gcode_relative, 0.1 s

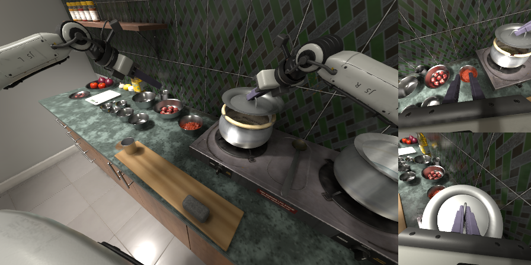R 700 47 298, 56 43 -71, 61 -79 0, 7. L 595 414 329, 69 -28 -67, -37 -93 0, 27. Base. Head 23 40. Camera 148 33 548, 70 30 -64, 39 -92 0

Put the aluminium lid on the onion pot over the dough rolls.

T1 G91 G1 X-0.5 Y0.3 Z-8.3 A0.0 B0.0 C0.0 S0.0
